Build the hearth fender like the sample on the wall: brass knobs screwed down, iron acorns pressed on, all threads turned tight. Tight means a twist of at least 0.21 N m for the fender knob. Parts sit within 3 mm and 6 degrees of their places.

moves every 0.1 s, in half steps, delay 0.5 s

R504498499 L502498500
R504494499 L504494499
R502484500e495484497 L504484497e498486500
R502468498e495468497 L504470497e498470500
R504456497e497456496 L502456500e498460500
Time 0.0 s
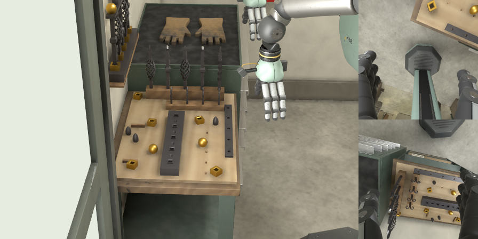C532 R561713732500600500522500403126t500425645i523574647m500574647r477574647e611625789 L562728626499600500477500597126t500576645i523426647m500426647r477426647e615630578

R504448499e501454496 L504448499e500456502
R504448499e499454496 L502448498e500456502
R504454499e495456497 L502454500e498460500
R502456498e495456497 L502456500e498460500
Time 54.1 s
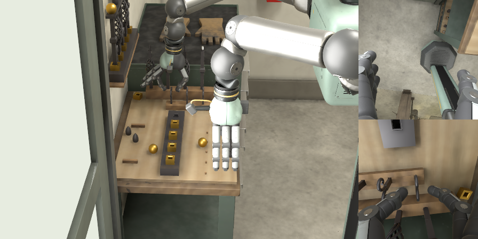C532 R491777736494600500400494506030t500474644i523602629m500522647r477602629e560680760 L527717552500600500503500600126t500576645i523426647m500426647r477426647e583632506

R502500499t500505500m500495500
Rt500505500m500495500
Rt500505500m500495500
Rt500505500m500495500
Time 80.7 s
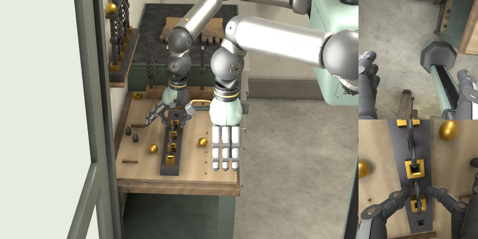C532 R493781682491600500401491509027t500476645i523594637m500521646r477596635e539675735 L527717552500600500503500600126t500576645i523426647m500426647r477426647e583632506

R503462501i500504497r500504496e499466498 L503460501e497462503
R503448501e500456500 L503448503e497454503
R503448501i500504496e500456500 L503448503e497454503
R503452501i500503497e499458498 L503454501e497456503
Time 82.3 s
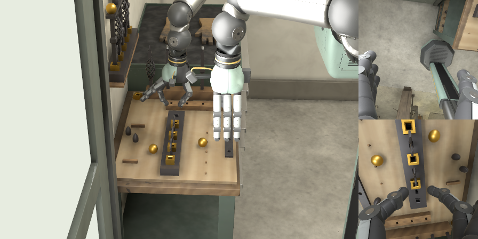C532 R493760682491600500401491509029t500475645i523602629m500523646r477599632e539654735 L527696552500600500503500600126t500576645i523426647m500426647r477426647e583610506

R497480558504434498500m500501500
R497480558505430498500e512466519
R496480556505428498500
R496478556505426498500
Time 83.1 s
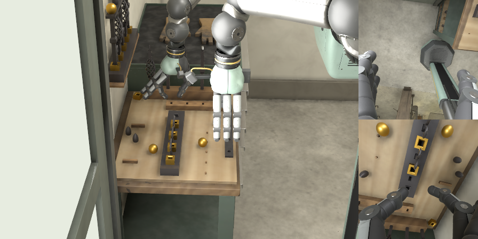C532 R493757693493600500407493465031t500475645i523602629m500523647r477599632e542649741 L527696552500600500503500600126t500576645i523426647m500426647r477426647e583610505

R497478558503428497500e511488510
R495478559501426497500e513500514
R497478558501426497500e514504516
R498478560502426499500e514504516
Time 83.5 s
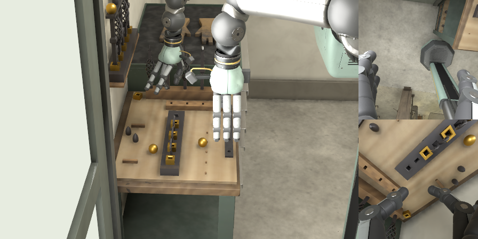C532 R491752707496600499445497417031t500475645i523602629m500524647r477599632e547642746 L527696552500600500503500600126t500576645i523426647m500426647r477426647e582610505

R497480558502426499500e508498509
R497480558501426497500e503492501
R495478559501426497500e503494501
R495478559499426498500e503494501
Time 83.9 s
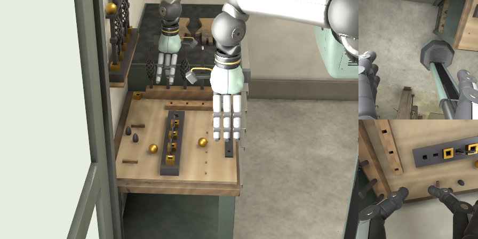C532 R490748718499600499488499401031t500475645i523602629m500524647r477599632e550640749 L527696552500600500503500600126t500576645i523426647m500426647r477426647e583610506

R497478558499428498500
R497478558499428498500e495492493
R496478556497426499500e492498492
R499482553497428497500e491496489
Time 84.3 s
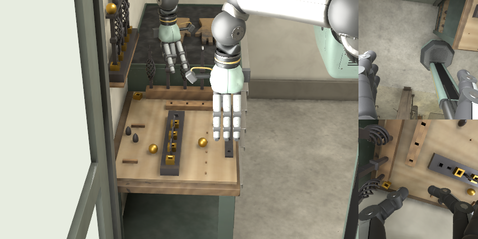C532 R489744731501600499542499409031t500475645i523602629m500524647r477599632e553639753 L527696552500600500503500600126t500576645i523426647m500426647r477426647e583610506

R498482551499434498500
R498482545499446498500
R500488524498468501500
R501496506500490500500
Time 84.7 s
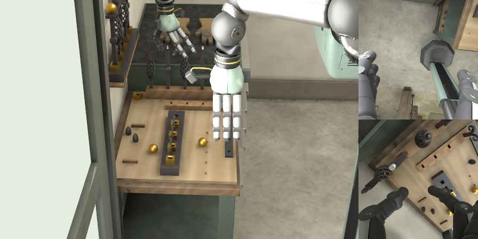C532 R488739744504600499583497444031t500475645i523602629m500524647r477599632e554637753 L527696552500600500503500600126t500576645i523426647m500426647r477426647e583610506

R503498501
hold
hold
hold
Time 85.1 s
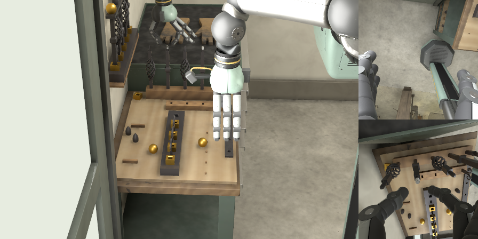C532 R487735756506600499599494492031t500475645i523602629m500524647r477599632e553635752 L527696552500600500503500600126t500576645i523426647m500426647r477426647e583610506

R504498498
R505498498
hold
hold
hold
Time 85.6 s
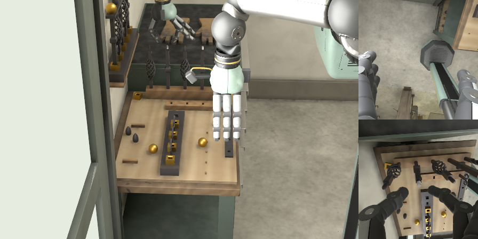C532 R487735756506600500600494494031t500475645i523602629m500524647r477599632e553635751 L527696552500600500503500600126t500576645i523426647m500426647r477426647e583610506

R504514500t500504500m500497500r500504497
R505530502t500505500m500495500
R505540502t500505500e492538501
R505542502498502501500t500505500m500495500e493546503
R505538502t500505500m500495500
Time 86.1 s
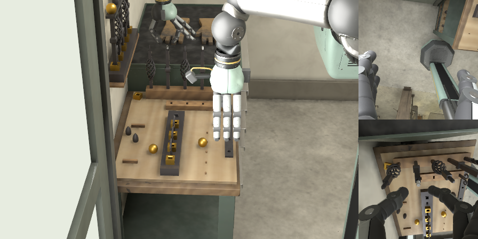C532 R487735756506600500600494494031t500475645i523602629m500524647r477599632e553635751 L527696552500600500503500600126t500576645i523426647m500426647r477426647e583610506

R503528501t500505500m500495500
R504518498t500505500m500495500
R503510497t500505500m500495500
Rt500505500m500495500
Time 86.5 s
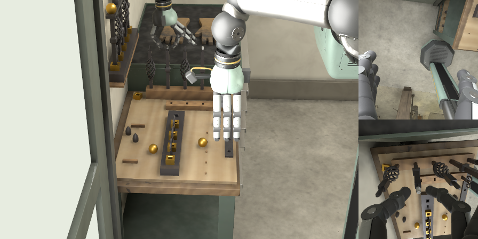C532 R488742756507600499600493493023t500479645i523602629m500519647r477602629e553639752 L527696552500600500503500600126t500576645i523426647m500426647r477426647e583610506

Rt500501500m500499500
Rt500509496i500498502m500485493r500497502
Rt500518491i500494505m500472484r500495505
Rt500524486i500494505m500464476r500494505
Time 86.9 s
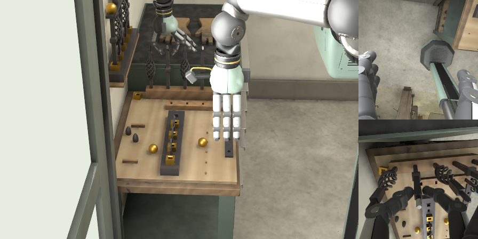C532 R488748757507600499600493493011t500484645i523602629m500514647r477603629e552644753 L527696552500600500503500600126t500576645i523426647m500426647r477426647e583610506

R502494499i500494505r500494505
R504476498t500524487i500494505m500465478r500494505
R504456498i500493505r500493505
R504448500i500493505r500493505
R506446499
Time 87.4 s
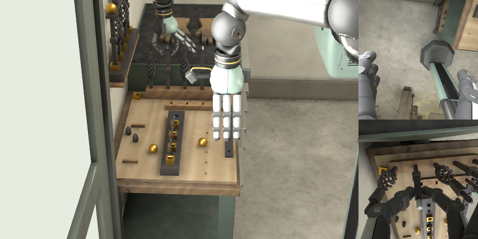C532 R488749756506600499600494493006t500487644i523599632m500511646r477599632e552645753 L527696552500600500503500600126t500576645i523426647m500426647r477426647e583610506

R504446494i500495503r500495503
R503448486
R503456466e498474490
R505460447i500497502r500497501e494474487
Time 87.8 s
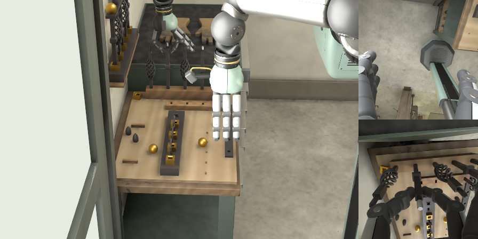C532 R488743756506600499600494493005t500488644i523591638m500511646r477592638e553641753 L526696552500600500503500600126t500576645i523426647m500426647r477426647e583610506

R507466436502500499500e494476485
R506472428r500496502
R504476415i500500499r500495502 L504498498
R505476406
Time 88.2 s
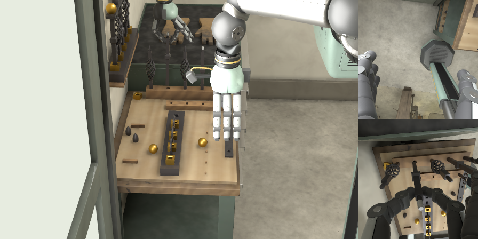C532 R488734755506600499600494493005t500488644i523586641m500511646r477586641e555637754 L527696552500600500503500600126t500576645i523426647m500426647r477426647e583610506

R505476397i500499500r500496501
R505480395i500496502e474480461
R506482393e471478454
R506482393e470476447
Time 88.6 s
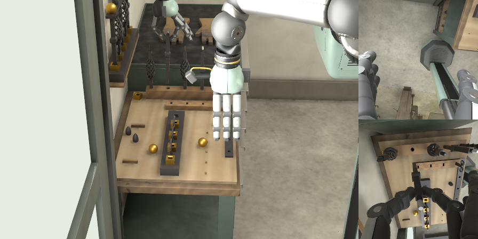C532 R488727742506600499600494492005t500488644i523584643m500511646r477583643e554632752 L527696552500600500503500600126t500576645i523426647m500426647r477426647e583610506

R507482390t500523488i500497501e470474441
R506482393e469480439
R505484395
R506484393
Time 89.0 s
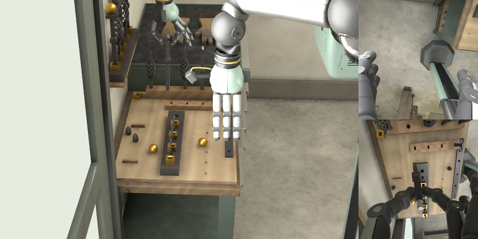C532 R488723721506600499600494492005t500488644i523582643m500511646r477577645e551629746 L527696552500600500503500600126t500576645i523426647m500426647r477426647e583610506

R506486395500502500500e473482424
R505486395e477478418
R504486400e477490423
R505490402e478500425
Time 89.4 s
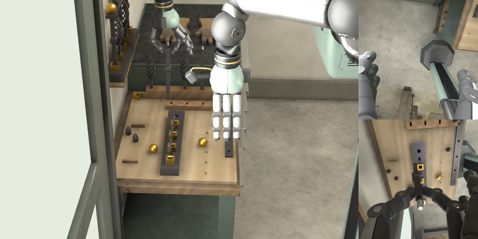C532 R488719697506600499600494492005t500488644i523578645m500511646r477577645e545624735 L527696552500600500503500600126t500576645i523426647m500426647r477426647e583610506

R506496404
R505504406
R504510415
R506518428
